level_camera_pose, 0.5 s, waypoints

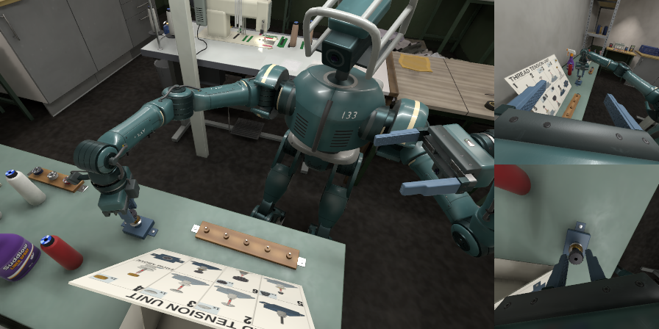R -293 579 351, 0 100 0, -15 0 99, 33. L 259 309 292, -98 20 1, 2 7 100, 110. Base. Camera 1509, 2 74 67, 100 -2 0
R427645338500600500485500599033 L565577323402520501502507600110 B500500500

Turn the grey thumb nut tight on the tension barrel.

R427645338501600501404500530033
